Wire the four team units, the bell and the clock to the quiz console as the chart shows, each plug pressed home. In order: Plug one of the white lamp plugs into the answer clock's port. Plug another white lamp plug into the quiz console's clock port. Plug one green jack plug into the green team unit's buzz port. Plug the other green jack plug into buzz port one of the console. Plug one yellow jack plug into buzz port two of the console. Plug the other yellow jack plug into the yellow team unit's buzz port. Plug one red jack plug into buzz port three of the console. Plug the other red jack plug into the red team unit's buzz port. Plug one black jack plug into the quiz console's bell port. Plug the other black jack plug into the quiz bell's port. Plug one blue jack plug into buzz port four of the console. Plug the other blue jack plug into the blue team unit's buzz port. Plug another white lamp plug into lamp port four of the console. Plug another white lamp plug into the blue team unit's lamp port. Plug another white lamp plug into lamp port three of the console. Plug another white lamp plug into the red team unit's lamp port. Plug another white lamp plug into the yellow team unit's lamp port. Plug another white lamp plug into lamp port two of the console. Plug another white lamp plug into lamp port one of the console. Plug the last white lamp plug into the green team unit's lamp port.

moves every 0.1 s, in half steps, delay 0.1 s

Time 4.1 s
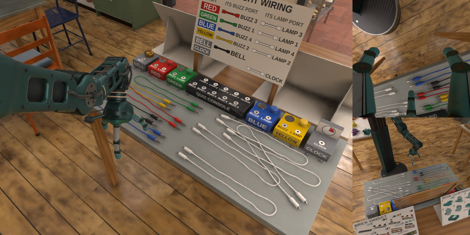C545 R457672396500600500504500600148t500416653i573542653m427542653e448590353

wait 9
R506500497500498502500
R537500487500492512500t500506500i495497500m505497500
R569502472499486524500t500512500i490494500m510494500
R588498462500484532500t500511500i490494500m510494500
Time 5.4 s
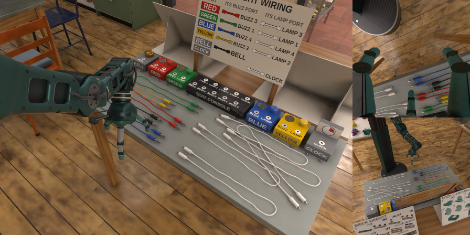C545 R462672394494600500500500600145t500419653i570540653m430540653e450590352

R590496453503482534500t500509500i491495500m509495500
R588490449504482532500t500506500i491495500m509495500
R585486444506480529500t500505500i491495500m509495500
R580480438506480529500t500505500i491495500m509495500
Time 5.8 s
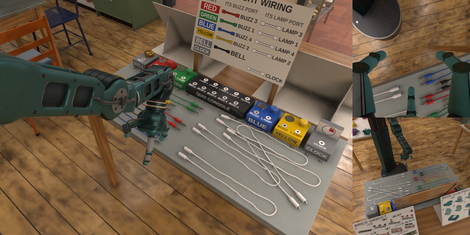C545 R480671384471596500488497599118t500431653i558533653m442533653e465588349

R580476434508480529500t500507500i491495500m509495500
R577472431508482527500t500508500i490495500m509495500
R573468427508482527500t500508500i490494500m510494500
R568464426510482525500t500508500i490494500m510494500
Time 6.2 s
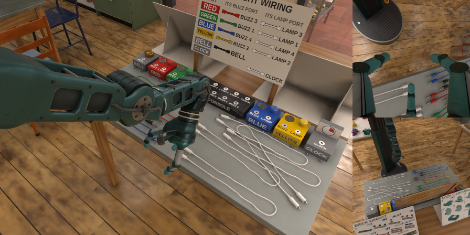C545 R496666370451587500476487596096t500440653i547527653m453527653e479585343

R564462424510484525500t500508500i490494495m510494496
R560460421511484523500t500508500i490494490m510494490
R560456421511484521500t500508499i490494486m510494486
R553456420511484521500t500511495i490494488m510494488
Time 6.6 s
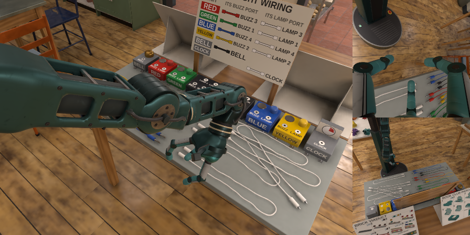C545 R509657354437578500469475591069t500449653i534519646m466520647e491581335

R553452420511484521500t500512491i490494493m510494493
R547452419513484518500t500511489i491495497m509495497
R544452421512484516500t500512488i494497499m508496498
R533458433510486515500t500510492i495497499
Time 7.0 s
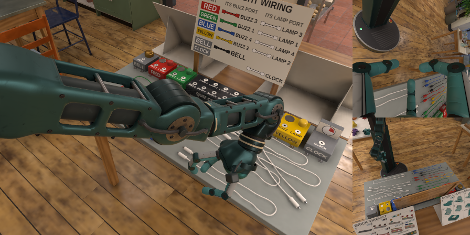C545 R520646336426567498463461584039t500466641i521512637m479512637e501578324

R525466450508490511500t500508496i496497500m504497500
R512484472t500506499m503498500
R505494491500498502500t500505499
R500500500t500505500
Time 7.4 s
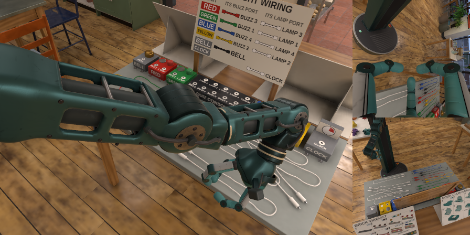C545 R524641328422563497461456581028t500474637i518510637m482510637e504576320

Rt500502499i499499499
Rt500503498i496498497m504498497
Rt500502500i499500500m499500500
Rt500502500i498499499m502499499
Rt500504499i495497498m505497498
Rt500500501i501500500m500500501
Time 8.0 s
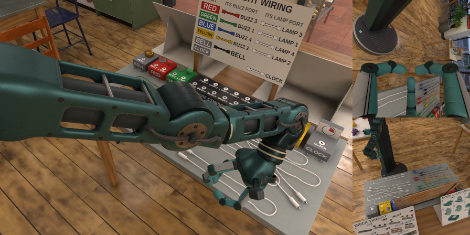C545 R524641329422563497461456581022t500479636i516509636m484509635e504575321

Rt500500501i503501501m498501501 B507500494
B518500485
B532499473
B544499462
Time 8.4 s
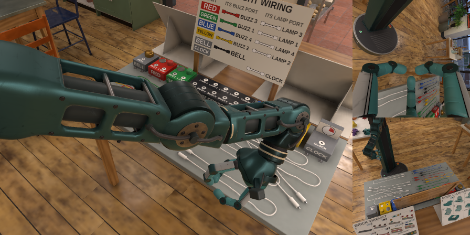C545 R525641330422563499463455582022t500480636i516509636m484509636e507575325

B554498454
B561497449
R502502502 B565497445
B566497445
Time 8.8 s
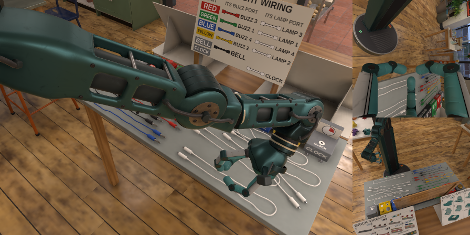C545 R533641340423563508473456585022t500480636i517510636m483510636e513575334

R502500498 B563497447
B558497451
B551498458
B540499468
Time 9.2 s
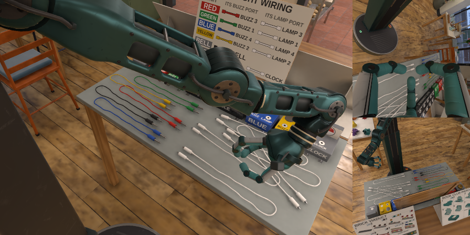C545 R547642351425563521488456589023t500480636i517510636m483510636e527575350

B527499478
B514499488
R495498495 B508499495
B513499494
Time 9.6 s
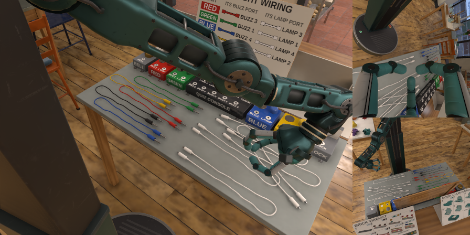C545 R552642355426563525493456590023t500480636i517510636m483510636e531575354

B526499487
B540499481
B551499477
B559498472
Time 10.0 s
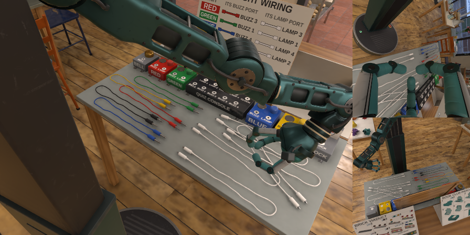C545 R556641358428563528496455589023t500480636i517510636m483510636e536575359

B564498468
B567498467
B567498467
B563498468
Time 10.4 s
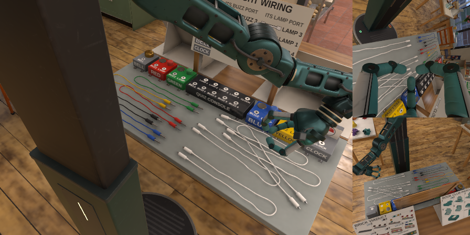C545 R570642373430563534504456590023t500480636i517510636m483510636e549575375

B557498471
B550498475
B539499481
B526499489
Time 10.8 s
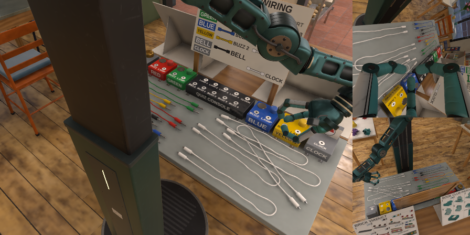C545 R584642385433563540512456589023t500480636i517510636m483510636e563575388

B513500495
hold
hold
R498498498
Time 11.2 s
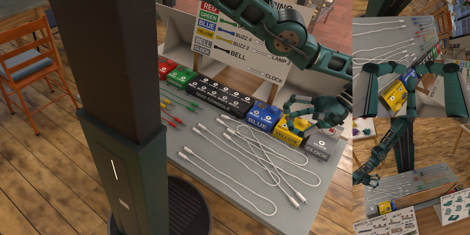C545 R588642388434563541514456589023t500480636i517510636m483510636e567575392

hold
hold
hold
hold
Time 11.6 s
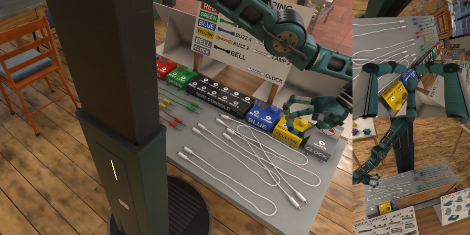C545 R588642388434563542514456589023t500480636i517510636m483510636e567575392

hold
R489530522498502498500
R480560543493504495500
R471576556491504493500
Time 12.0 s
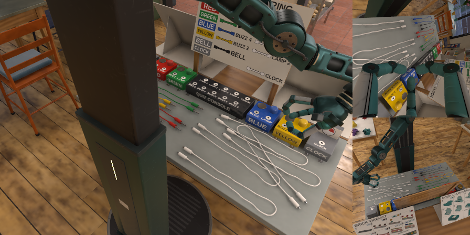C545 R587643389435564542514456589023t500480636i517510636m483510636e566577393

R472572558491506493500
R468570559493506493500
R464566558493506491500
R460564558493506491500
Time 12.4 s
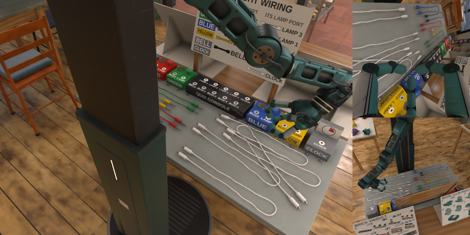C545 R581659401439569540516461591023t500480636i517510636m483510636e557590400

R456560561491506491500
R452554563490508489500
R448550564490508489500
R442546565490508489500
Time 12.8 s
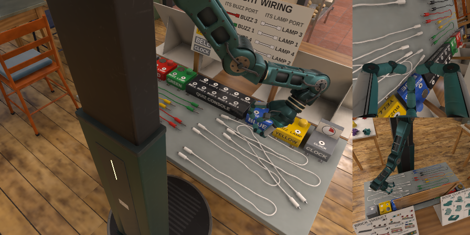C545 R573672413446575538517466592023t500480636i517510636m483510636e544601407

R442542563490508489500
R449532552490508489500
R463522537493506493500
R479512521497504496500
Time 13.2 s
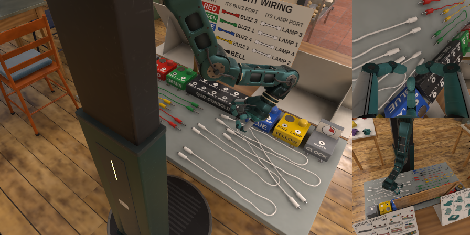C545 R561680426455582534519472594023t500480636i517510636m483510636e528609412

hold
hold
hold
R500502500
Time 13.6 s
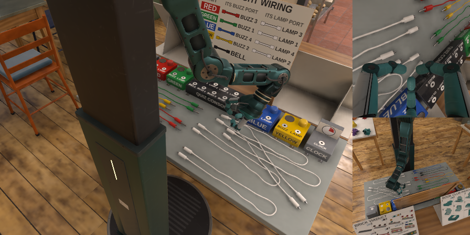C545 R559682428457583534521472594023t500480636i517510636m483510636e525610413

R500508500e502508500
R500510500e500512500
hold
hold
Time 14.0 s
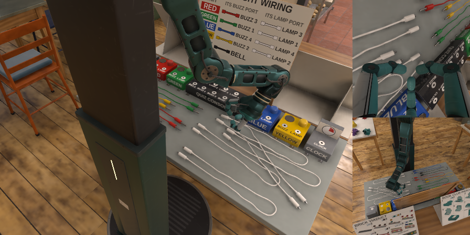C545 R559683428457583534521472594023t500480636i517510636m483510636e525612413

hold
hold
R500502500
hold
hold
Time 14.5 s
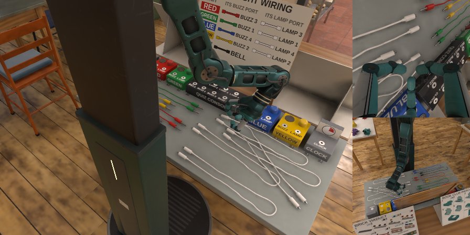C545 R559684428457583534521472594023t500480636i517510636m483510636e525612413

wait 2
R482522515
R465544527
R461548526
R476536517
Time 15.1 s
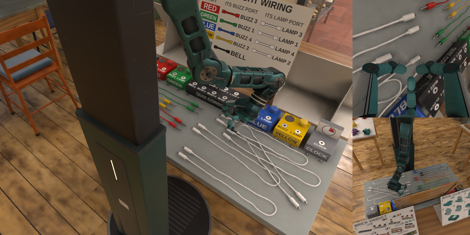C545 R554689432456583534521472594023t500480636i517510636m483510636e523613414

R487526510
R495518507
R498512502
hold
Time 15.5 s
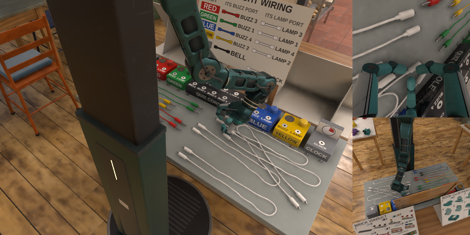C545 R552694434456583534521472594022t500480636i517510636m483510636e523612415

hold
hold
R500504500t500505501i496498501m504498501
R500506500
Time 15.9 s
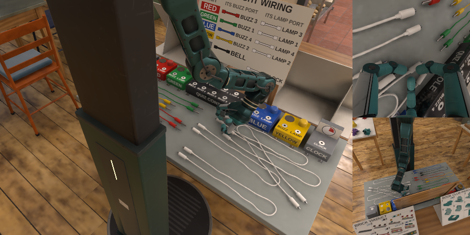C545 R552695434457584534520473594022t500481636i517510636m483510636e523612415

Rm504498500
Rt500504500i495497500m505497500
Rt500504500i495497500m505497500
Rt500505500i495497500m505497500
